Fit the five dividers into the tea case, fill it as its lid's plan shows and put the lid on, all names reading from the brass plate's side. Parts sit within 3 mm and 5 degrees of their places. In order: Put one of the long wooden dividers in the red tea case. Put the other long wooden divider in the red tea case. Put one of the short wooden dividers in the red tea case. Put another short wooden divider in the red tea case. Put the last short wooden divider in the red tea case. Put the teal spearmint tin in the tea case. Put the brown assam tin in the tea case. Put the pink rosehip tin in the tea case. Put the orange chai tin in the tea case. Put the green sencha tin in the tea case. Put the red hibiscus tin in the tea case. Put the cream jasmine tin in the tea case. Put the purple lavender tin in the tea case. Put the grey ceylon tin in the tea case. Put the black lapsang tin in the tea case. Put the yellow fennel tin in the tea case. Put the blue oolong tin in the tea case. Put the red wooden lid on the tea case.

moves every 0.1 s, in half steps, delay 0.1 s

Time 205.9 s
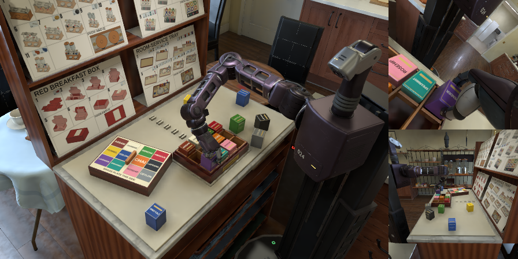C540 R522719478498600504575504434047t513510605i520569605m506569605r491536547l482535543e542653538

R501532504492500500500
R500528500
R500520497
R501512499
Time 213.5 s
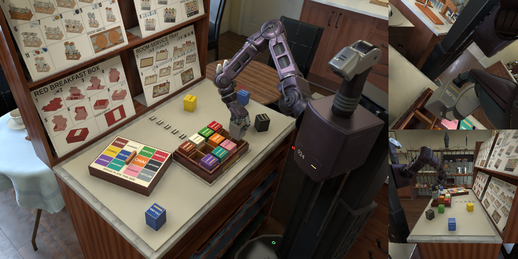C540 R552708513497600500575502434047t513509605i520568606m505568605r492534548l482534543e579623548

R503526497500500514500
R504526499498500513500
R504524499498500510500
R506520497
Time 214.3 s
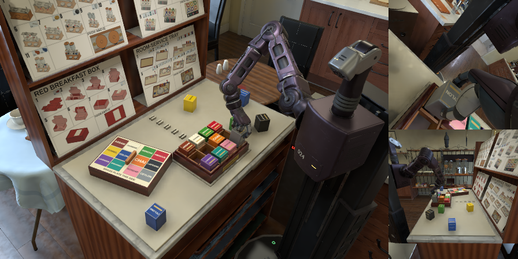C540 R554717513492600499575505434047t512509604i520568606m505568605r492535547l482535543e579625549

R486528497502500484500
R486532497500500486500
R492532497
R497530497
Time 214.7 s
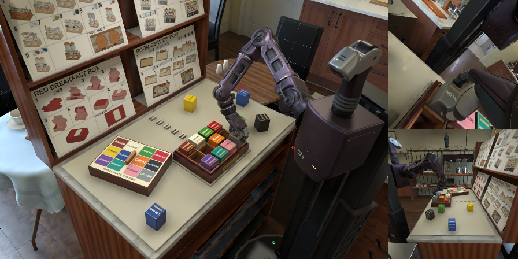C540 R551724513500600499576499434047t512509604i520568606m505568605r492535547l482535543e571633550

R503522497
R501510499
R500502497
hold
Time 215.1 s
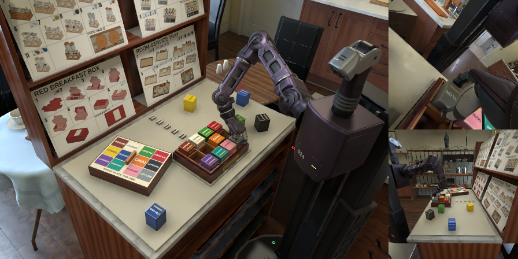C540 R552726513500600499575500434047t512509604i520568606m505568605r492535547l482535543e570635550

hold
R500500497501500499500t501517498i500492499m500491498r500501500
Rt500506500i500497500m500497500
Rt500499500i500501500m500501500r500499500
R499496499t500497500i500503500m500503500r500499500
R499482499t500496500i500505500m500505500
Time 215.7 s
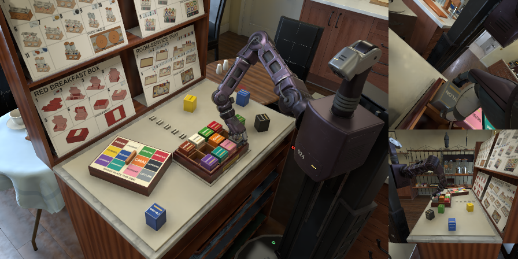C540 R552726512501600500575499434050t512507605i520569606m506569606r492535547l482535543e570635550

R503466500t500498500i500503500m500503500r500500502l500500501
R515452513500506500500t500492500i500509500m500508500r500500503l500500502
R532448533500514500500t500494500i500507500r500499502l500499502
R553460555500524500500r500499505l500498504
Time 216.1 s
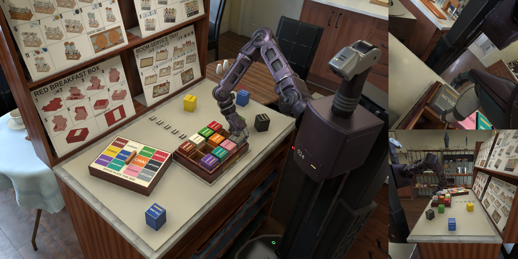C540 R553719515500600500574500432063t512501605i520577606m506576606r492535549l482535544e577627549

R568480573500532500500l500499502e572446486
R574494582500536500500t501500500l500500502
R576498585501536499500r499500502l501500503
R575498583503536500500e578496494
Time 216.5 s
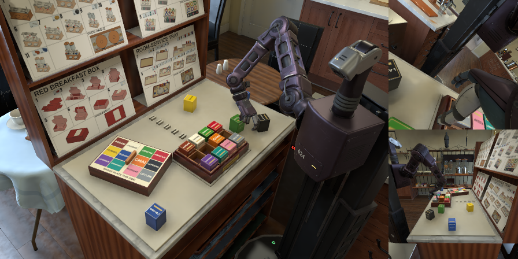C540 R568715531500600499556500417068t512498605i520579606m506579605r492534554l482533547e593618546

R574498579501534499500r500500502e578510497
R567502572501530499500r500500501l500500501
R556506560501526499500
R539512543501518499500
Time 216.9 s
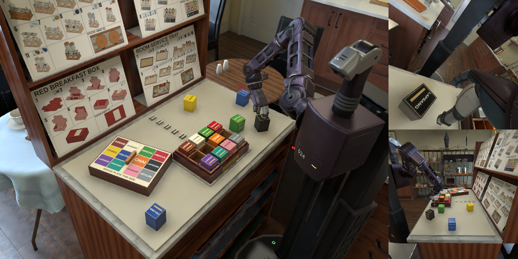C540 R583715547499600500534500406068t513499605i520579606m506579605r492534556l482533550e607621546

R522514526501512499500
R510510510
hold
hold
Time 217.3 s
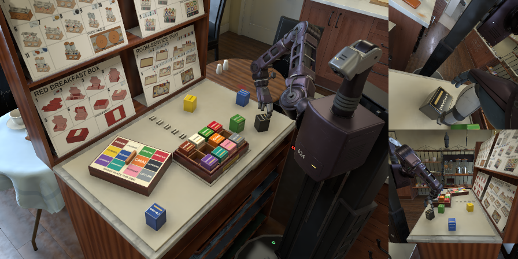C540 R587718553500600500527500404068t513499605i520579606m506579605r492534556l482533550e609623546

R500498497501500499500
R499502499
R499518496
R497534494500502500500t500506500i500495500m500494500
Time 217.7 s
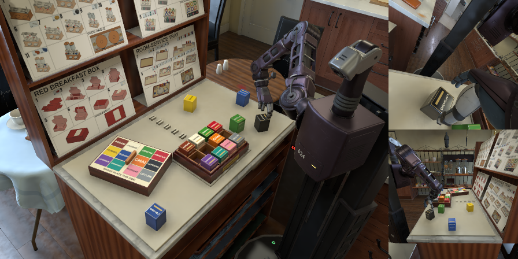C540 R587718553500600500527500404068t513499605i520579606m506579605r492534556l482533550e609624547

R499538496t500512500i500489500m500488500
R499532499t500511500i500490500m500488500
R500518497t500509500i500492500m500495500
Rt500499500i500501500m500499500
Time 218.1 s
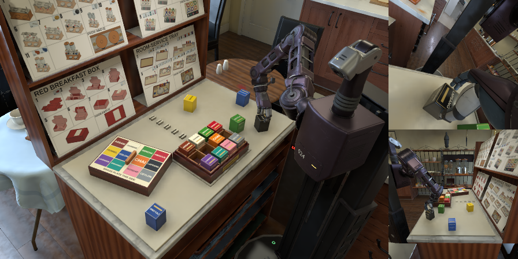C540 R587726553500600500526500403049t513508605i520570606m506570606r492534556l482533550e608629549

Rt500507500i499497500m499495499r500500499
Rt501516498i499493499m499491498r500500497l500500498
Rt501522497i499490499m500489498l501500498
R497500497m500489498
Rt502522496i499489498m500487497r500500498l501500498
Rr500500498
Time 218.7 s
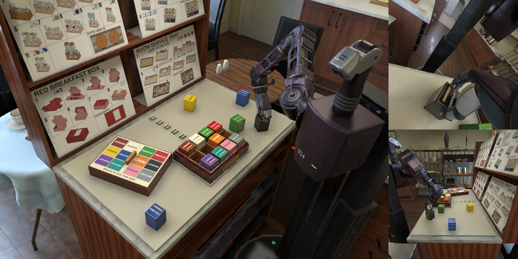C540 R587726553500600500526500403047t513509605i520569605m505569605r492534552l483533547e607629549

R500496497r500500498l500500498
R500482497
R499462496t501522496i500489499r500500498l500500498
R497436494
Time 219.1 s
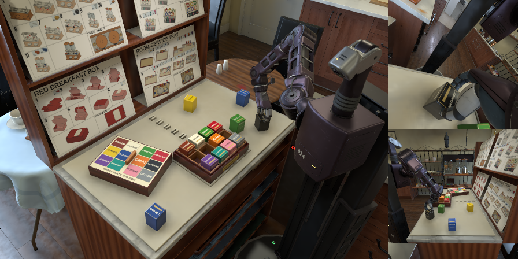C540 R587722553500600500526500403047t513509604i520568605m505568605r492534550l482533545e609626548

R492416491
R466414477501506499500r500501498l500501499
R437422458500512500500
R410452442500524500500e473470490
